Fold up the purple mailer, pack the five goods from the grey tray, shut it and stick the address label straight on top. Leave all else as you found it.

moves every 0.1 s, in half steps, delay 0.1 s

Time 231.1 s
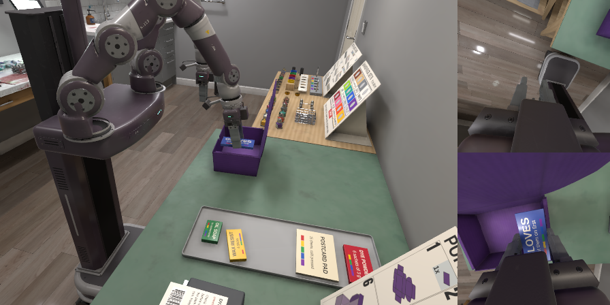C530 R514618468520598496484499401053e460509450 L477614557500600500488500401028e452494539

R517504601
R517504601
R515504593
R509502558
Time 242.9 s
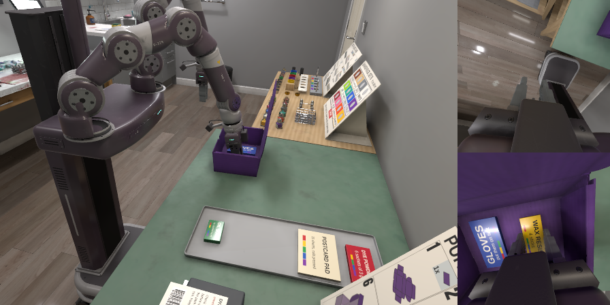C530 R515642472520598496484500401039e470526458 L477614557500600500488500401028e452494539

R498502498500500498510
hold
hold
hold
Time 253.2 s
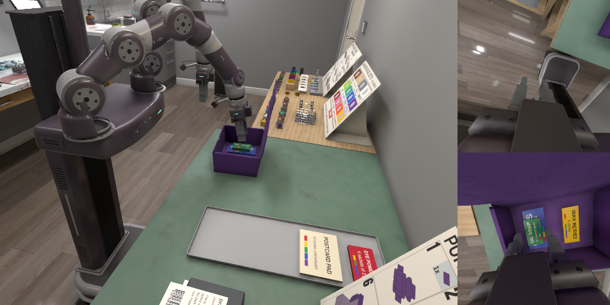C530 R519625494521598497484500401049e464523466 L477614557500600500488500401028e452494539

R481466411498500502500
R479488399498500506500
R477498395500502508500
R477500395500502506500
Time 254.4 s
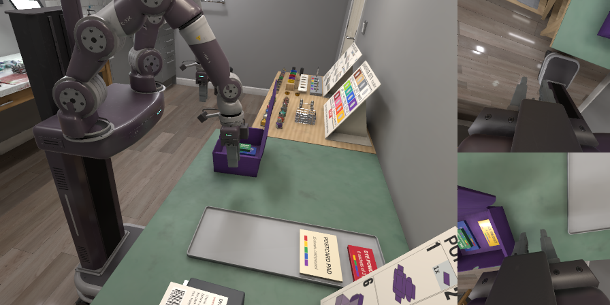C530 R510618431509600499482500402028e460507430 L477614557500600500488500401028e452494539

R564518423498500506500
R572518428498502504500
R575518430500502504500
R573524432500502506500
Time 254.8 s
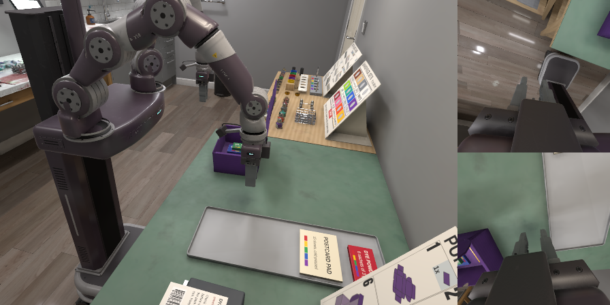C530 R524621414504600500481500402028e470517420 L478614556500600500488500401028e452494539

R561544443
R548558455498500500500
R527540475498500500500
R508514492
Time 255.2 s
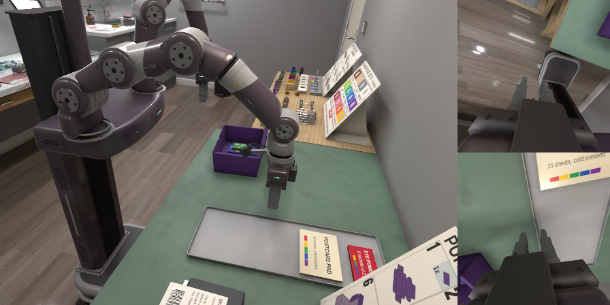C530 R537630402499600500480500402028e480535413 L477614556500600500488500401028e452494539

hold
R498498500500500498500
hold
R500502500
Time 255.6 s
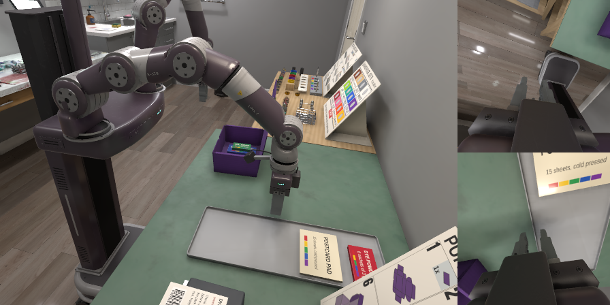C530 R539632401500600500480500402028e481538413 L477614557500600500488500401028e452494539

R504512500
R506520500
R504526500
R500526500
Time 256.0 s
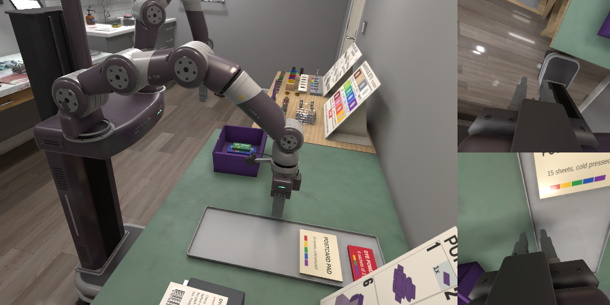C530 R540635401500600500480500402028e482540413 L477614556500600500488500401028e452494539

R500520500
R498514500
R498510500
R498508500
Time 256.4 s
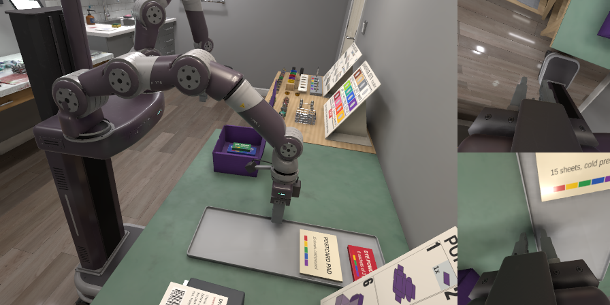C530 R540640401500600500480500402028e483544413 L477614556500600500488500401028e452494539

R498504500
hold
R498500500500500500472
hold
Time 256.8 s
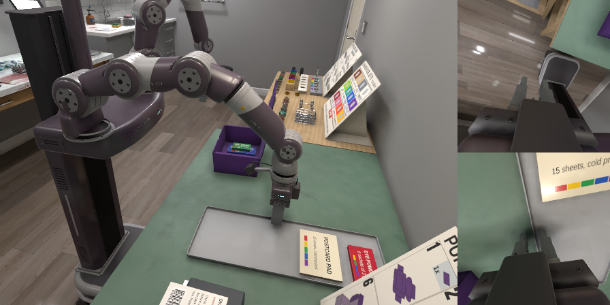C530 R540641401500600500480500402028e484545413 L477614556500600500488500401028e452494539

hold
hold
hold
hold
R488498501
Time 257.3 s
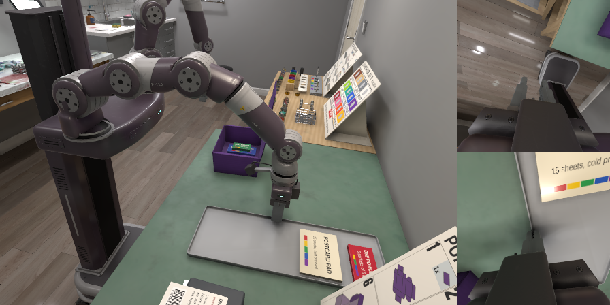C530 R540642401500600500480500402003e484545413 L477614557500600500488500401028e452494539

R474498503
R462498508
R452498510
R444498511
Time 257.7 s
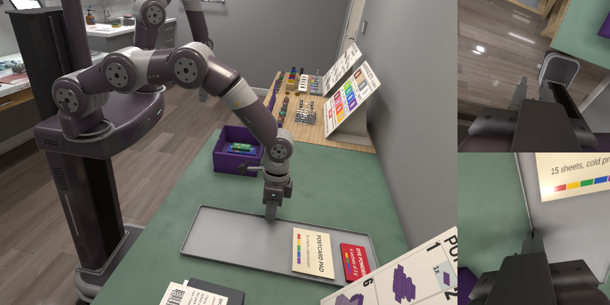C530 R534642402501600499480500402003e482540413 L477614557500600500488500401028e452494539

R438498511
R433498513
R429498516
R425498516e484462503 Le498500500
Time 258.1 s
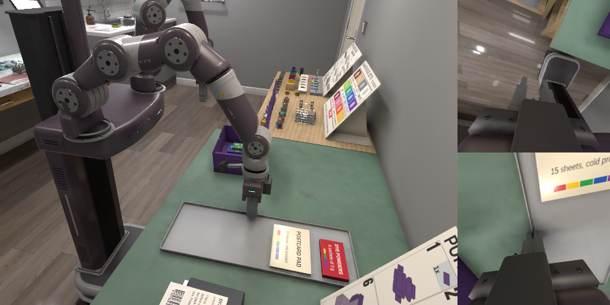C530 R521641405502600499480500402003e477531414 L477614556500600500488500401028e452494539

R423498516
R425500516
R427500516
R431500514
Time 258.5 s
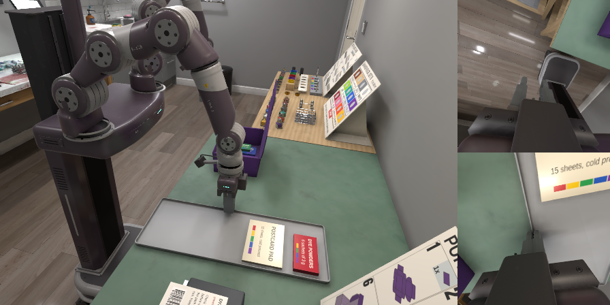C530 R505641408502600499480500402003e472523415 L477614556500600500488500401028e452494539

R436500511
R444500511
R450500511
R460500508
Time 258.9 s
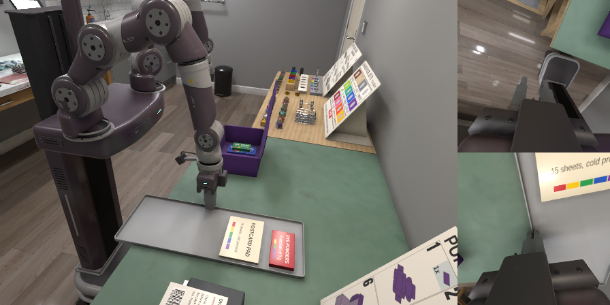C530 R492641411502600499480500402003e468518416 L477614556500600500488500401028e452494539

R468500506
R482500503
R492500500502500504521
hold
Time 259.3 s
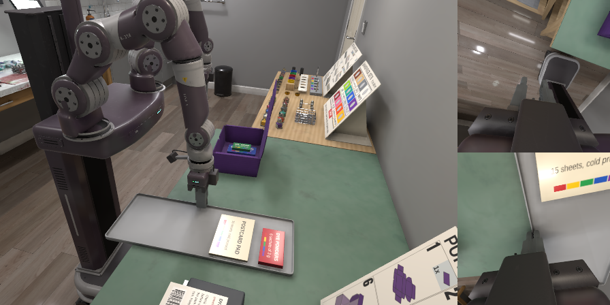C530 R487641412501600500480500402003e467517416 L477614557500600500488500401028e452494539

hold
hold
hold
hold
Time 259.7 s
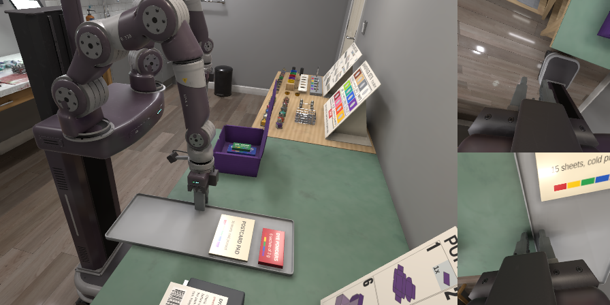C530 R487641412500600500480500402024e467517416 L477614556500600500488500401028e452494539

R500482500
R500466498500502498500
R506452494500512498500
R513444487500524498500
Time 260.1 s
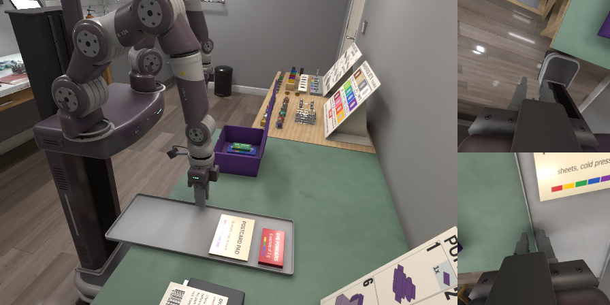C530 R487637412501600500478500402024e465514416 L477614556500600500488500401028e452494539

R529450476498538498500
R542462468498546496500
R548474461498548494500
R550482457496550494540
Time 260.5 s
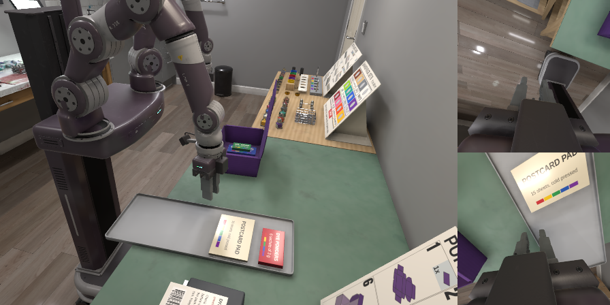C530 R495627406503600498450500413024e460508416 L477614557500600500488500401028e452494539

R552486457496550494540
R552488457494550492540
R552490457494550494517
R550490459494550494500
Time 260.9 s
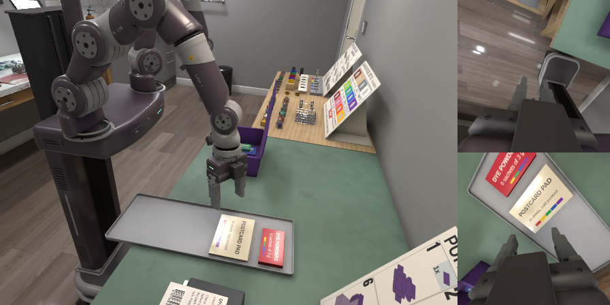C530 R507624397505600493421500439079e462511413 L477614556500600500488500401028e452494539

R552490457494550494500
R552490457494548496500
R550494457492548496500
R550502457492550496500
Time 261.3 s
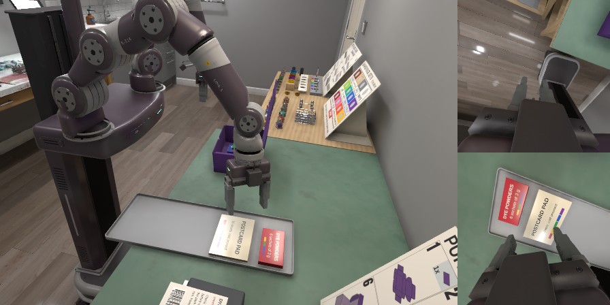C530 R520622386503599485402499478079e469518410 L477614556500600500488500401028e452494539

R548512459492550498500
R546522460492548498500
R542532464494538498500
R535538470496528498500
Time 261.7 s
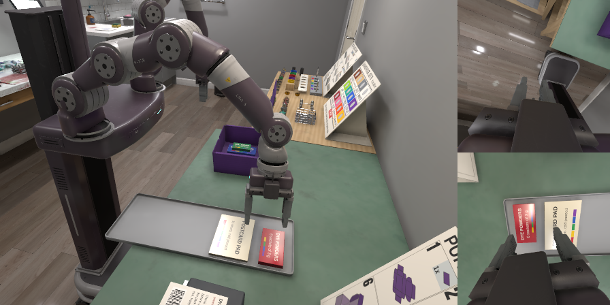C530 R530626379497598481401499511079e475528407 L477614556500600500488500401028e452494539

R519526483498516498500
hold
hold
hold
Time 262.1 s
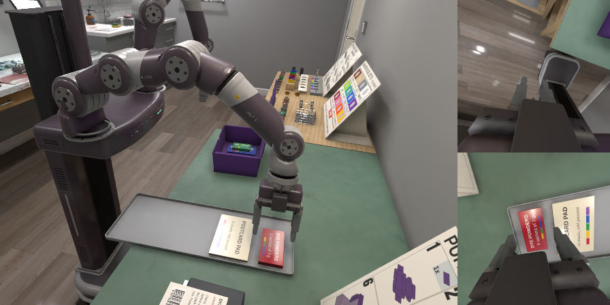C530 R533630375495598480402500521079e479538405 L477614556500600500488500401028e452494539

hold
hold
R498518498500498500491
R498536496
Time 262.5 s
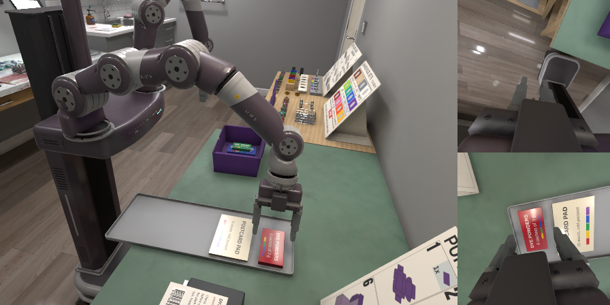C530 R534631376496598480402500520079e479538405 L477614556500600500488500401028e452494539

R498536498
R498528500
R498520500
R498514500
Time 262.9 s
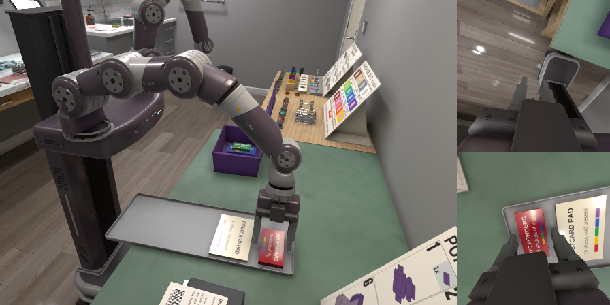C530 R533639375496598480402500520070e481543405 L477614556500600500488500401028e452494539

R500510500
R498508500
R498504500
hold
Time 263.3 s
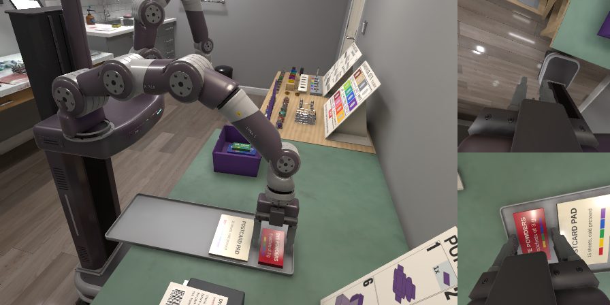C530 R533641375496598480402500520070e481545404 L477614556500600500488500401028e452494539

hold
R498498500500498500460
R498498500500500500460
R498498500500500500460
R498500500500500500490
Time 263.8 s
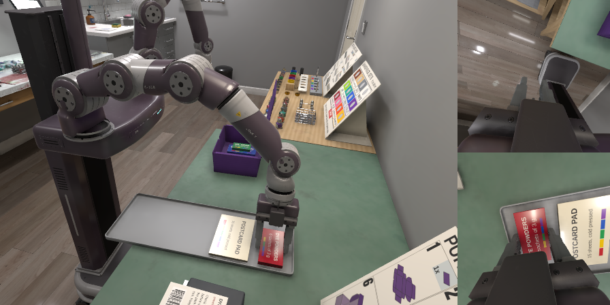C530 R533641375496598480402500519057e481545404 L477614556500600500488500401028e452494539

R498500500500500500490
R498500500500500500490
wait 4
R498488500
R496472502500498500500
R494444506500490500500
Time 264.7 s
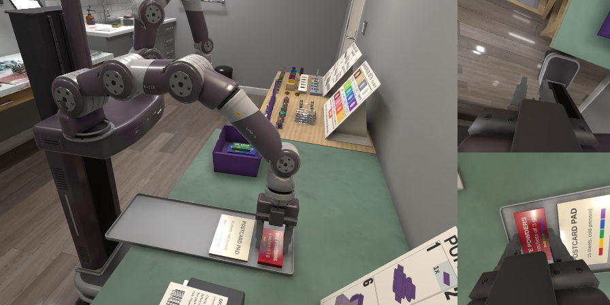C530 R533641375496598480402500519056e481545404 L477614556500600500488500401028e452494539

R489424515500482500500
R478426531500466500500
R466440548500452502500
R459458560500448502500
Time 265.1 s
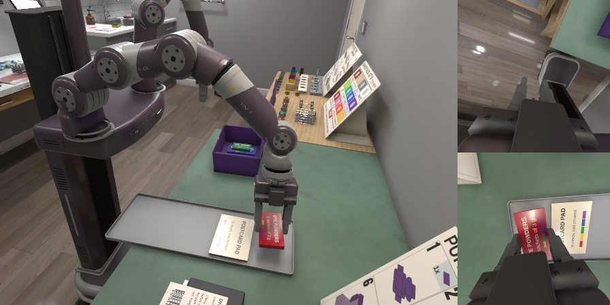C530 R531627379500598479400501504056e477531408 L477614556500600500488500401028e452494539

R455474568500448502500
R452482571500448502500
R450486573500446502500
R450488573502446502500
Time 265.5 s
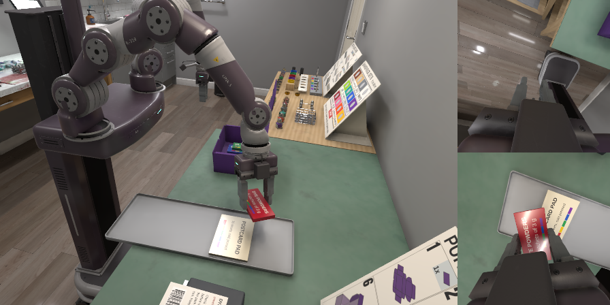C530 R522621393508598480407500464056e468516415 L477614557500600500488500401028e452494539

R452488575502446502500
R458490576500446500500
R464492580500446500500
R474492583502446502500
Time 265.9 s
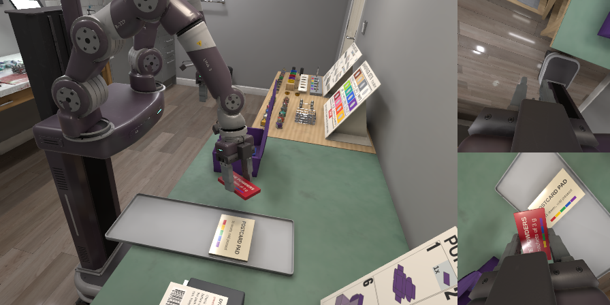C530 R512618409515598484429500430056e460507423 L477614557500600500488500401028e452494539

R482494587502446502500
R495496588500446502500
R505498590502448500500
R511500590502460500500
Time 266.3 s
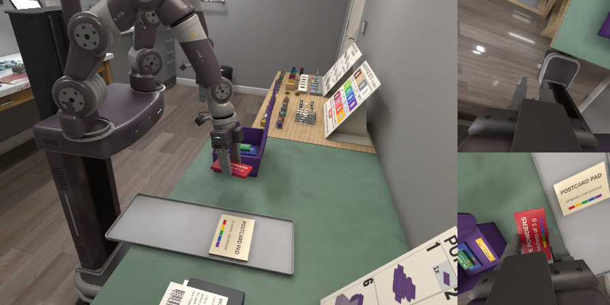C530 R508617428519598491463499407056e456504431 L477614557500600500488500401028e452494539

R513500589502474500500
R514502587502486500500
R516502587
R516506587
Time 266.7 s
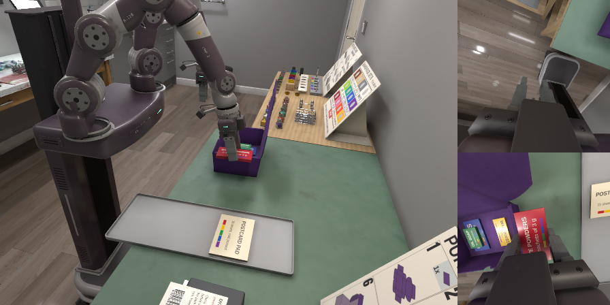C530 R511617448520598496483499401056e458506440 L477614557500600500488500401028e452494539

R516506585
R514506585
R514506579
R509504550
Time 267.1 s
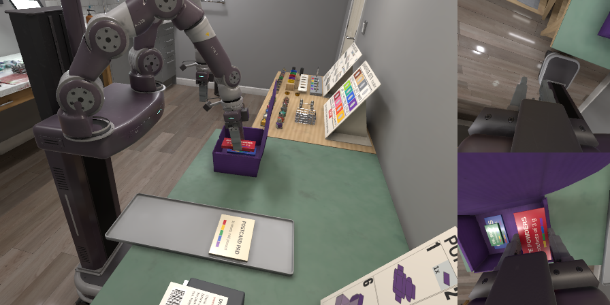C530 R515619469520598496484499401056e461512453 L477614557500600500488500401028e452494539

hold
hold
hold
hold
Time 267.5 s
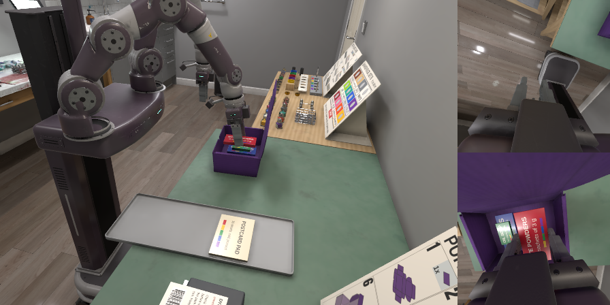C530 R515620473520598496484500401056e461513454 L477614557500600500488500401028e452494539

hold
R498526494
R497556490
R499566490
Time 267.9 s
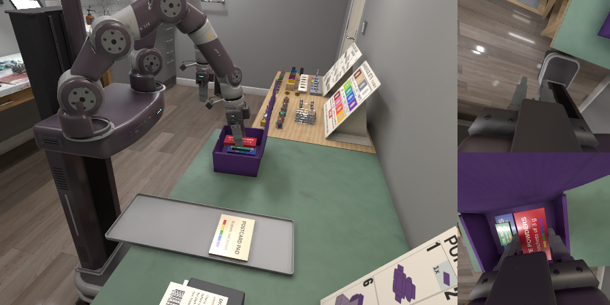C530 R515624472520598496484499401056e463516455 L477614557500600500488500401028e452494539

R497562490
R496546494
R496528498
R498516500
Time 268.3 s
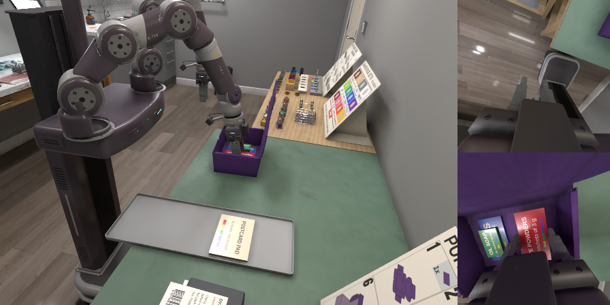C530 R515636471520598496484499401056e467522456 L478614557500600500488500401028e452494539

R498512500
R498508498
R498506498
hold
